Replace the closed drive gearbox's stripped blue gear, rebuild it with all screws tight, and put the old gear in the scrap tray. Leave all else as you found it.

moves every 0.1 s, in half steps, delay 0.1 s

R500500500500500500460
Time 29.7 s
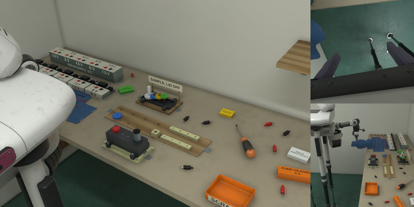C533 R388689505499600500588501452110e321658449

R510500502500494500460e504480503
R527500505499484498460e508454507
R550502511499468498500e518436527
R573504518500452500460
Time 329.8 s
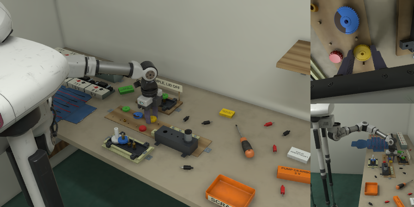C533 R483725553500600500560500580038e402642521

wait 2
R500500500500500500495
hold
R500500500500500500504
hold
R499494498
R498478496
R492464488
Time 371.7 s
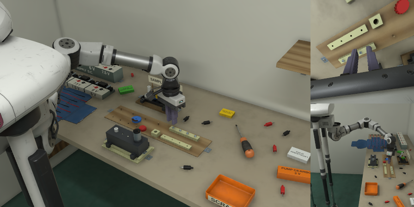C533 R507711528499600499433500574020e420629519

R523518511502478499500
hold
R501502502502498499500
hold
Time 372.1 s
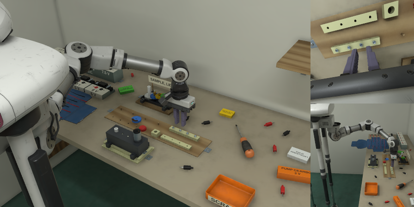C533 R513716531500600500420500559020e426632518

hold
hold
R500504500
R501508497
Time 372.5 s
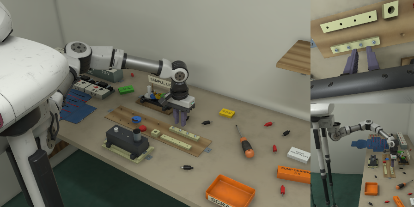C533 R513716531500600500419500559020e426632518

R501512497
R502512499
R500512500
R501510497
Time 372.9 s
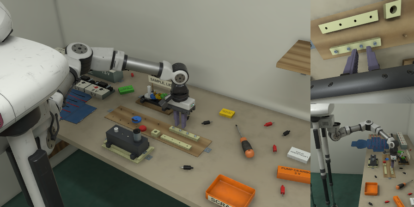C533 R513718531500600500419500559020e427633519

R501510497
R502512499
R500512500
R500512500
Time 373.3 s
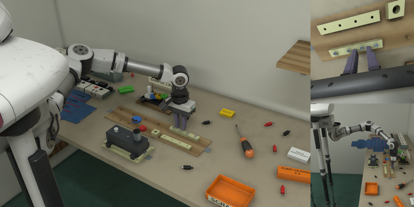C533 R513720530500600500419500559020e427635519

R500512500
R500512500
R500512500
R502512499
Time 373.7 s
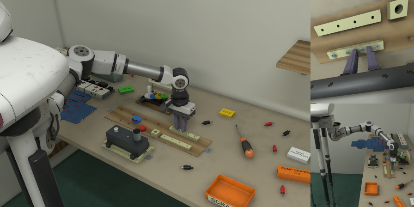C533 R513723530500600500419500559020e428636519

R502512499
R500500500
hold
hold
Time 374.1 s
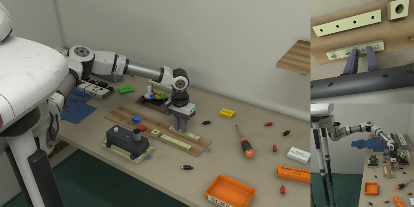C533 R513723530500600501419499559020e428636519

hold
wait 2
R502500499500500500480
hold
hold
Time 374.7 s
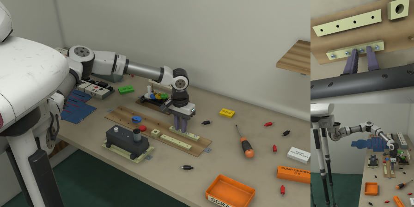C533 R513723530500600500419500559020e428636519

hold
hold
hold
hold
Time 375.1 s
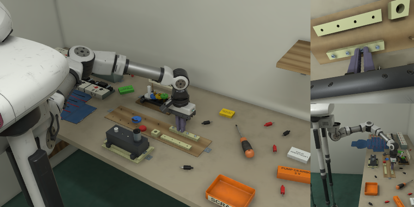C533 R513723530500600500419500559008e428636519

hold
R500488500
R497476499
R494470496
R485470492
R462474481
